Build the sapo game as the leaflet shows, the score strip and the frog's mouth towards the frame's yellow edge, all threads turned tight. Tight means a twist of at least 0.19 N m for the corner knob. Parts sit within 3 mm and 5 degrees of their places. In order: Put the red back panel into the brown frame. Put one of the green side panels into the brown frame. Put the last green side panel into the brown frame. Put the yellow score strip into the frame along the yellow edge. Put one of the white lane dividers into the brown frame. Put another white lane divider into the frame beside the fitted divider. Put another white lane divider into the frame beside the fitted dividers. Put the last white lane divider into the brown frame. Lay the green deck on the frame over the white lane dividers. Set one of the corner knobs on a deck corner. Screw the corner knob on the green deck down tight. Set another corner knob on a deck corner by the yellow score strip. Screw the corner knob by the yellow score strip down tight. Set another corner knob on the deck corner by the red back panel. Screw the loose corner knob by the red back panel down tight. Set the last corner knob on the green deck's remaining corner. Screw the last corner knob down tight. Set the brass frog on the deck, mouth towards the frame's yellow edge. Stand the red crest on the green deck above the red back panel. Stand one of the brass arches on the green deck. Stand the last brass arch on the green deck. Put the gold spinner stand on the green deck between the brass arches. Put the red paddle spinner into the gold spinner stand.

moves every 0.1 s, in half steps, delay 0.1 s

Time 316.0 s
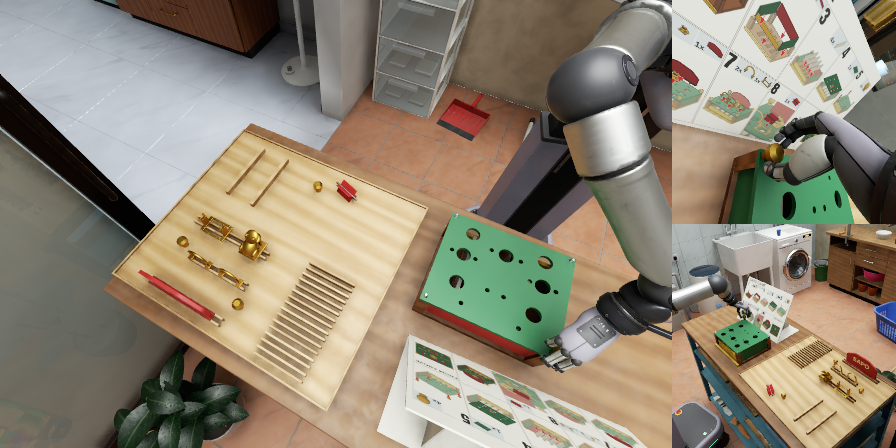C561 R591656273500600500422500438029t512518604i520559605m506560605r492534551e576571339

R506496502498362499500
R506496502498380499500r500499503
R504496501498404499500
R502498501498422499500r500500501e501478509
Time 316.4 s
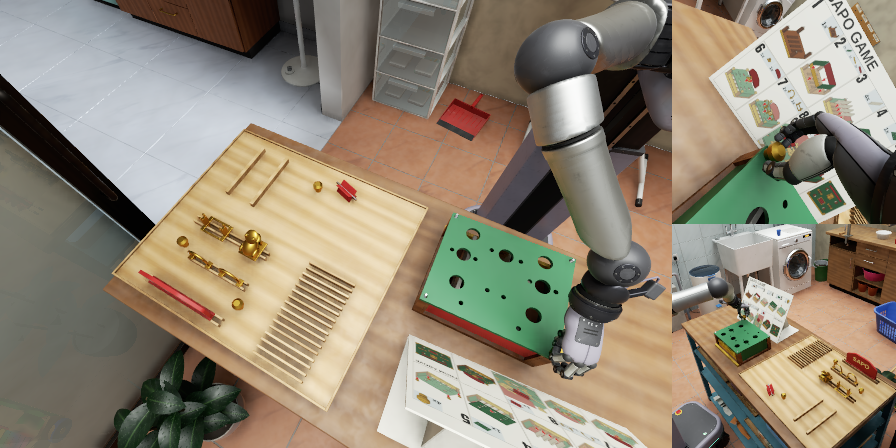C561 R592656273500600501481501402029t512519604i520560605m506560605r492534555e567569350

R502498501500432500500e516468493
R501496498498446499500
hold
hold
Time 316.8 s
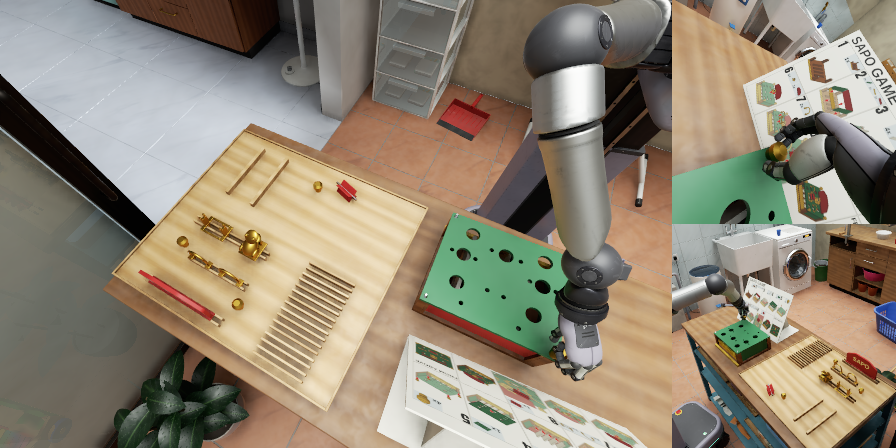C561 R592656273500600501517501401029t512519604i520560605m506560605r492534555e569565351

R501496498497494501500
R502498501
hold
hold
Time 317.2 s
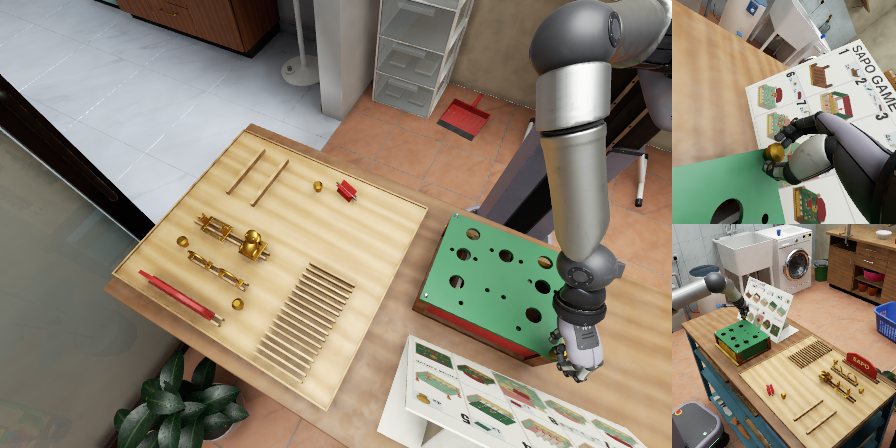C561 R592656273500600500521500402029t512519604i520560605m506560605r492534555e570563350

hold
R502500501500502500500t500505500i500495500m500495500
R502500501502508501500
R502500501502514501500t500505500i500495500m500495500
R504498501502524501500t500499500i500495500m500495500
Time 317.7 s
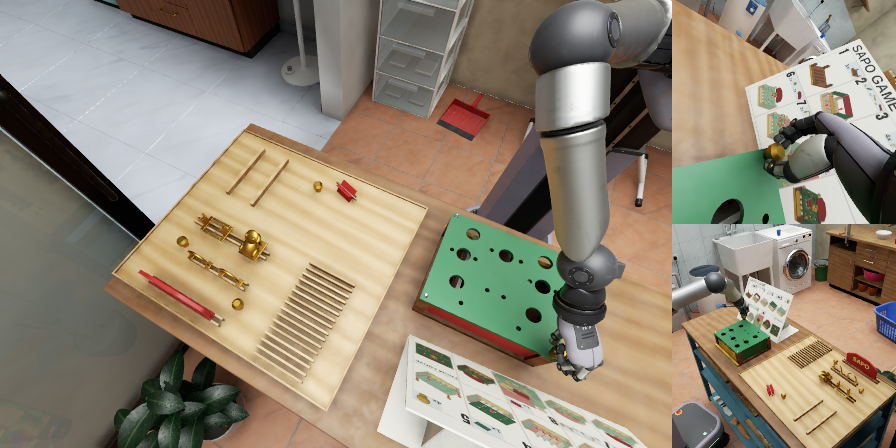C561 R592656273500600500520500402022t512521605i520556605m506556605r492534555e570564350

R504500501500544500500t500499500i500497500m499500500
R502498501500568500500t501505499m499498499
R499498502499594502500t501510498i499497499m500495498r500500498
R497496501497614501500t501513497i498495498m500493497e508532475
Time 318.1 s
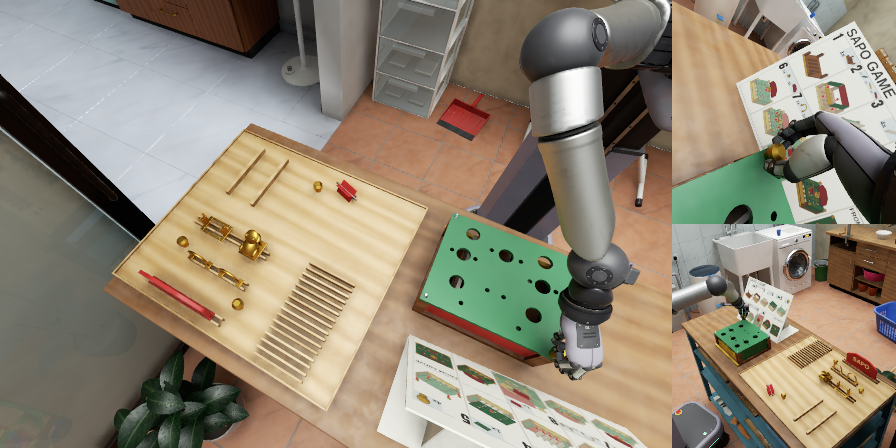C561 R592656273500600501501501400021t512522605i521554606m505556606r492534555e568567351

R497496501497626503500t501510497r500500497
R497496501497630501500
R497496501499632502500r500500498
R499496504499632502500r500500498
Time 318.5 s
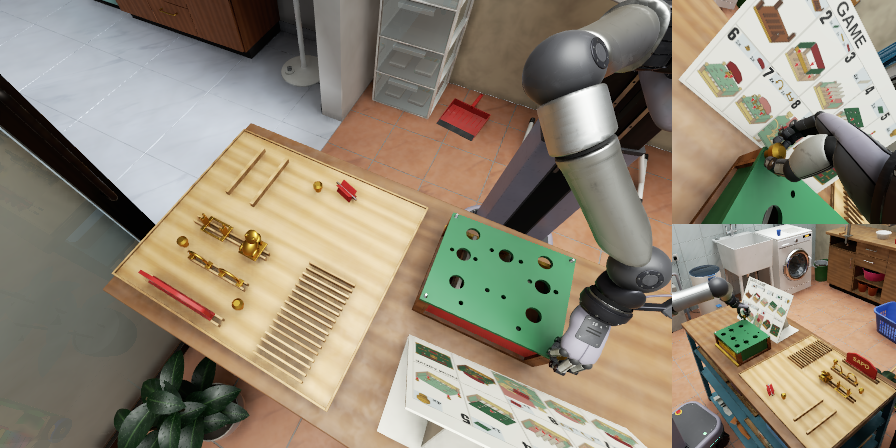C561 R592656273501600501442501418019t514523604i520554605m505555605r492534552e570571346

R499496504501632503500t499511497r500500498
R500496504501632503500
R502496505501632503500i500496499m500496499r500501498
R502496505501632503500e561550449
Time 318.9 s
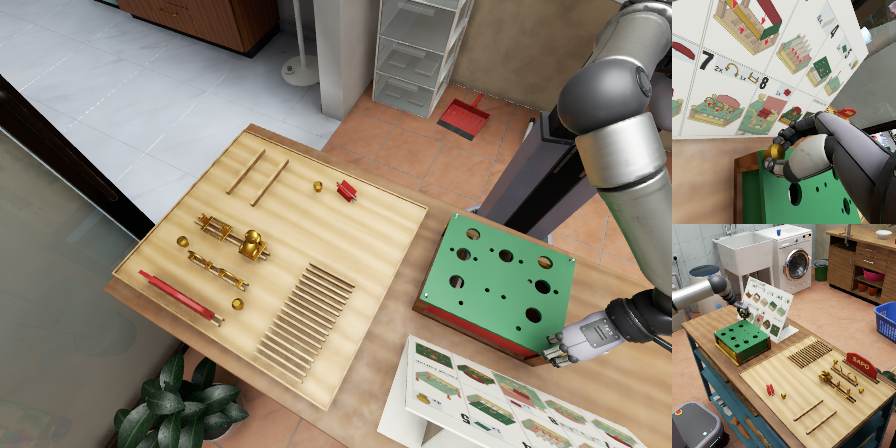C561 R591656273501600500403501476019t513522604i519553605m505554605r492534550e580573335

R502496505501632503500
R502498505502630501500r500501498
R503498503502630501500
R505498504500624500500
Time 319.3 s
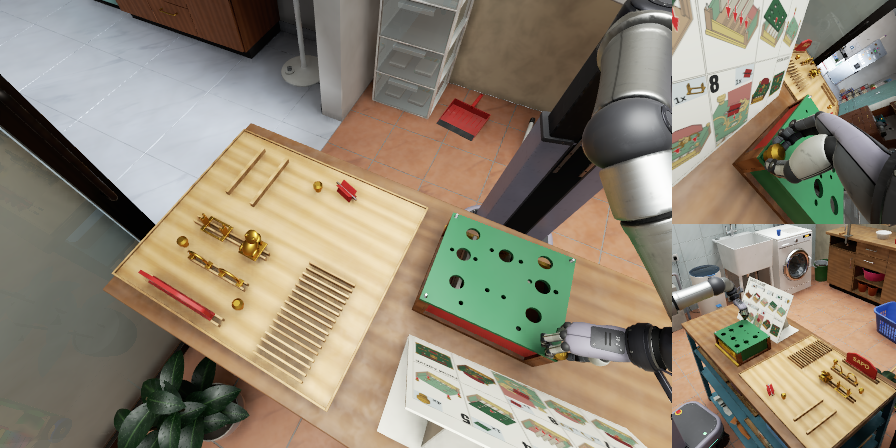C561 R591656273500600500411500545019t512522604i520553605m506554605r492535548e590581327

R505498504500592500500
hold
hold
hold
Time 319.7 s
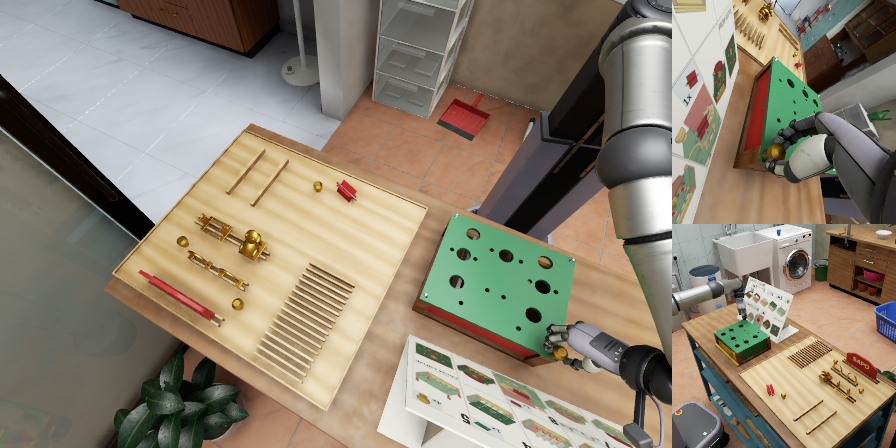C561 R591656273500600500448500585019t512523604i520553605m506555605r492536547e597588324

hold
R503496503500500500500
hold
hold
R503496503500482500500t501509498i499497499m500496499
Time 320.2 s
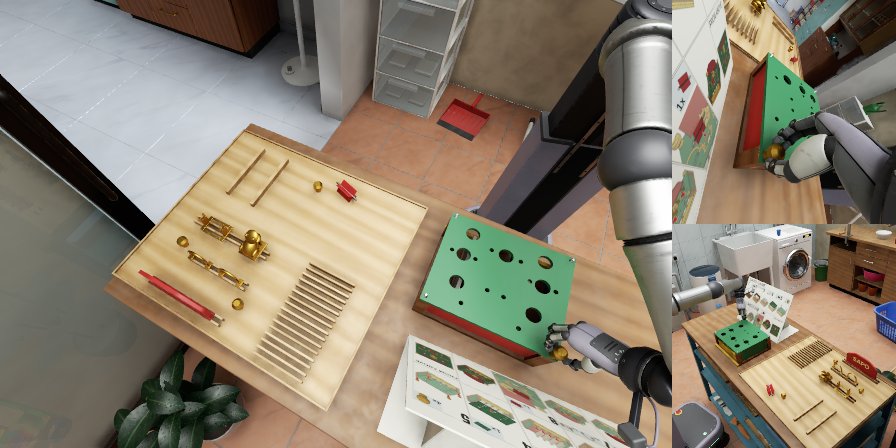C561 R591656273500600500451500587019t512523604i520553605m506555605r492536547e598589323

R503496503500460500500t500503500i500499500m500499500
R503496503500424500500t500499500i500501500m500501500
R502498501498394499500t499498500i500502500m500502500
R502498501498372499500t499497500i500503500m500504500
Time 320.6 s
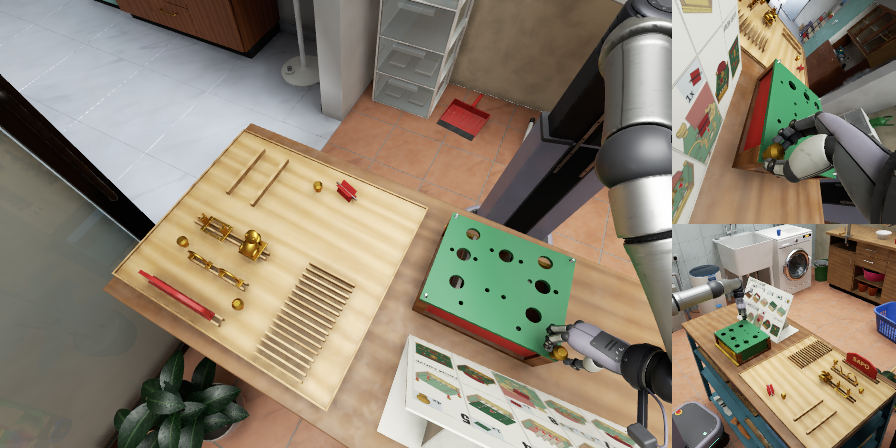C561 R592656273500600500438500578021t513521605i521554605m506555606r492536547e596587324

R502498501498362499500i500503500
R501498503500358500500
R503498503500358500500i500503500m500502500r500499504
R505498504500356500500
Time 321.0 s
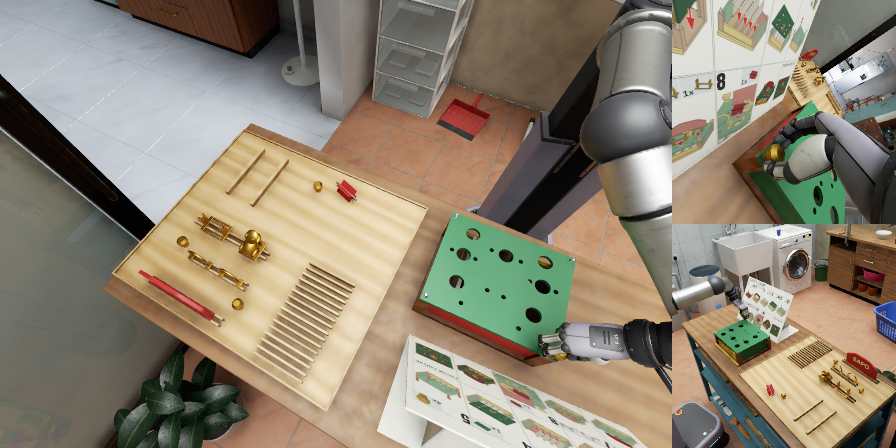C561 R591656273500600500402500519027t512519605i521557605m506559606r492536547e586578330

R506498502500358500500t500501500r500499505
R506498502498358499500r500499503
R506498502498358499500e430486580
R506498502498358499500
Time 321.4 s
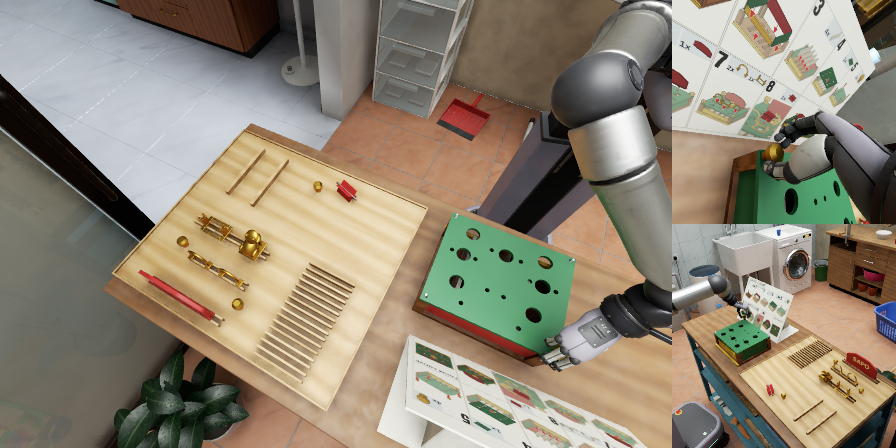C561 R591656273500600500411500454029t512518605i521559605m506560606r492535552e576571339

R506498502500360500500i499500500r500500501
R504496501498382499500r500500502
R504496501498406499500e484486530
R503496499498426499500
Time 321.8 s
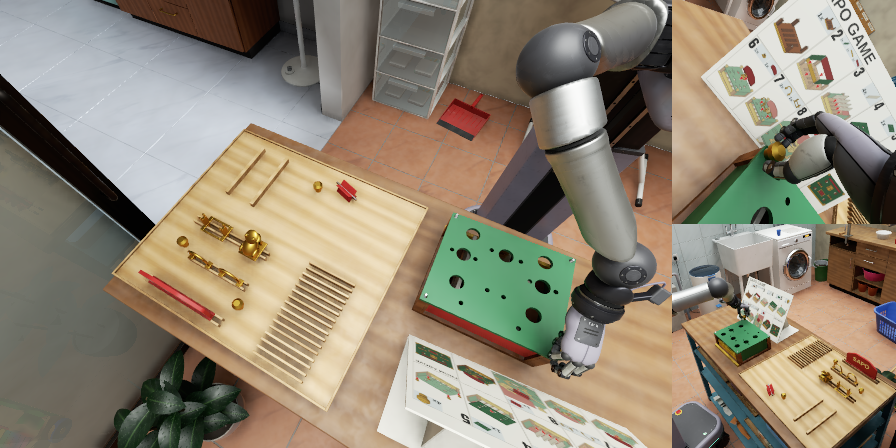C561 R592656273500600501475501403028t512519605i520560605m506560606r492534554e568569350

R502498501500434500500r500500501
R501498498498444499500
hold
hold
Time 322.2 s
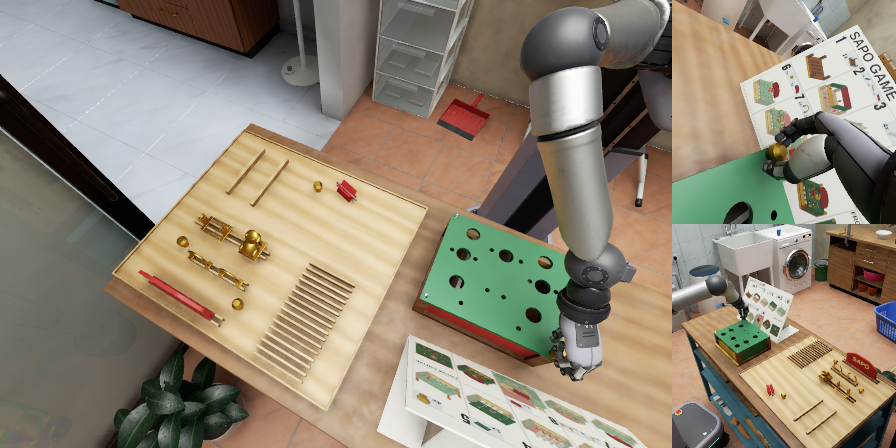C561 R592656274500600502513502401028t512519605i520560605m506560606r492534555e569565350

hold
hold
R502498501500498500500
hold
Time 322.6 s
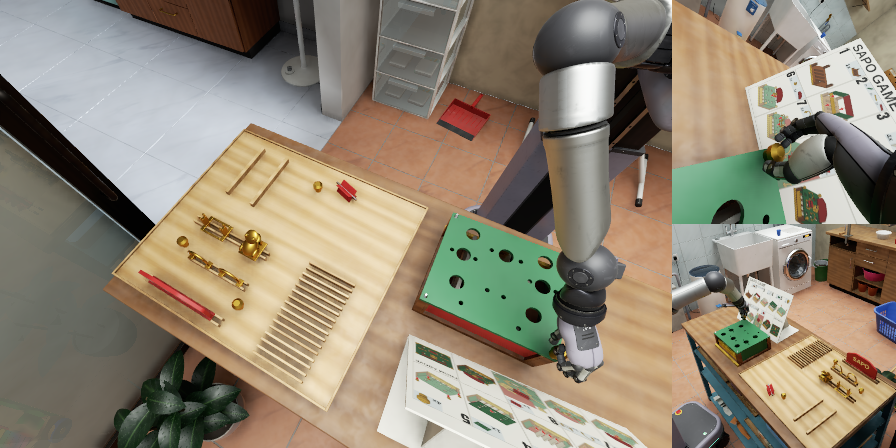C561 R592656273500600500521500402028t512519605i520560605m506560606r492534555e570563349

R502498501
hold
hold
hold
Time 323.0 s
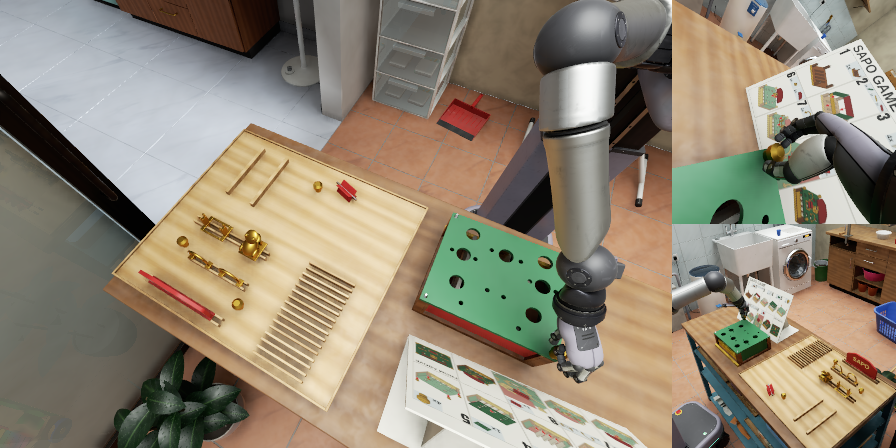C561 R592656273500600500521500402028t512519605i520560605m506560606r492534555e570563349

R502498501500504500500t500506500i500495500m500494500
R504498501500508500500
R504498501500514500500t500506500i500495500m500494500
R504498501500524500500t500500499i500495500m500494500
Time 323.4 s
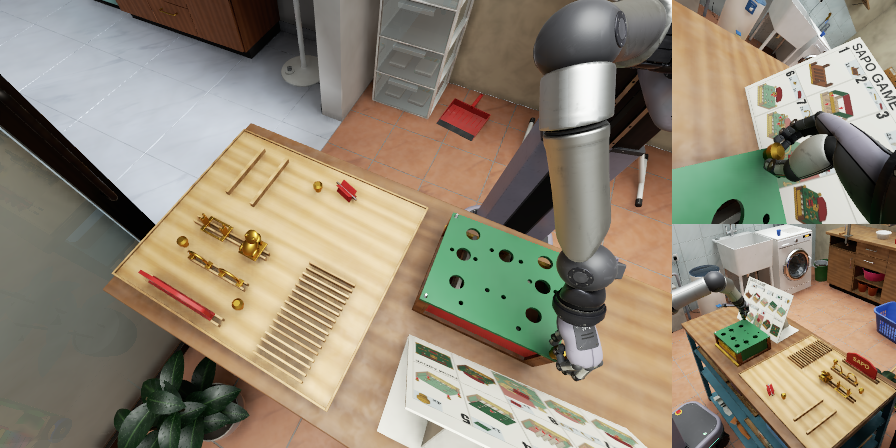C561 R592656273500600500519500402021t512522605i520556605m506556606r492534555e571563349

R502500501502544501500i500496500m500499499
R502500501501568503500t502507498i500498499m499496498
R499498502499594502500t502513497i499498498m499495497r500500498
R497496501499614502500t502515497i499496498m499492497
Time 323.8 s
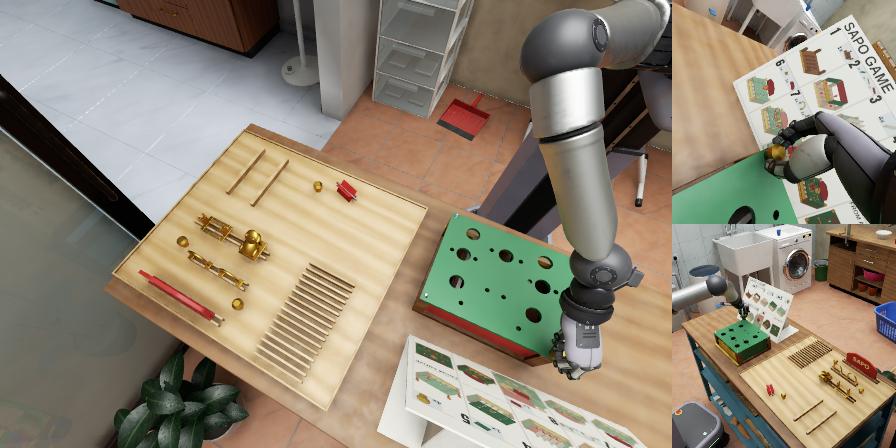C561 R592656273500600502495502400020t512522604i520554605m505556606r492534555e568566351

R498496499497626503500i499495499r500500497e526522454
R498496499497630503500t501512497i499494499
R497498501499632504500t500512497r500500498
R497498501499632502500r500500498
